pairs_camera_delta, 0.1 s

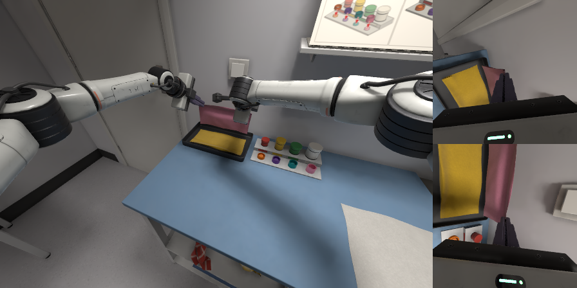R 127 -133 648, 23 0 97, 25 -97 -5, 2. L -71 -187 713, 38 5 92, 25 -97 -5, 2. Base. Head 8 40. Camera 478, 0 -77 -64

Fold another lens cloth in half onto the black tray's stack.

R: position x=+2 y=-3 z=+4 rotation rx=+0.7 ry=+0.0 rz=+0.0 grip=-2 | L: position x=+2 y=-3 z=+4 rotation rx=+1.0 ry=+0.3 rz=-0.4 grip=+3 | base forward=+0 left=+0 turn_left=+0.0
